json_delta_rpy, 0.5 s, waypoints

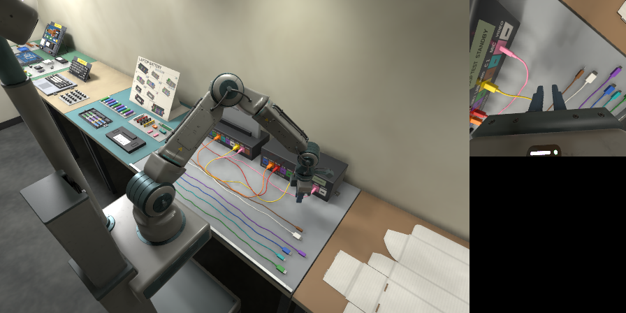R 499 -292 87, 0 0 -100, -80 -59 0, 17. Base. Camera -180 -532 890, 58 49 -66, 64 -77 -1

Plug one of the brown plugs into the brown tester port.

{"arm": {"position": {"x": -61.0, "y": -47.8, "z": -14.6}, "rotation": {"roll": 0.0, "pitch": 0.3, "yaw": -30.0}}, "base": {"forward": 0.2, "left": 0.0, "turn_left": 0.0}}
